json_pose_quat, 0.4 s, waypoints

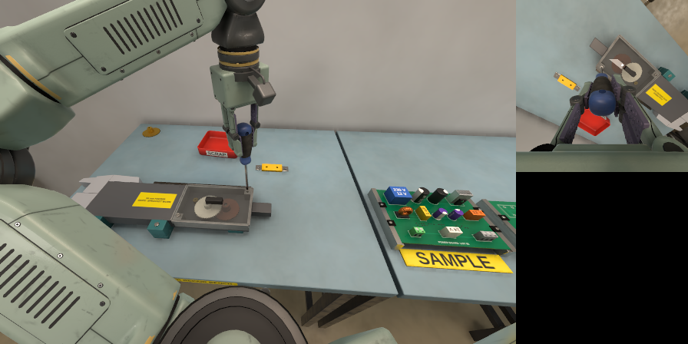R 561 -92 217, 0 0 -100, -28 96 0, 31. Base. Head -17 45. Camera 233 -24 457, 68 -21 -71, -29 -96 0
{"arm": {"position": [0.561, -0.092, 0.217], "rotation": [0.000, 0.140, -0.990, -0.001], "gripper": 0.031}, "base": [0.000, 0.000, 0.000], "head": [-0.296, 0.786]}

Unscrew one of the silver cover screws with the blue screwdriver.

{"arm": {"position": [0.561, -0.092, 0.215], "rotation": [-0.002, 0.577, -0.816, 0.001], "gripper": 0.000}, "head": [-0.289, 0.776]}
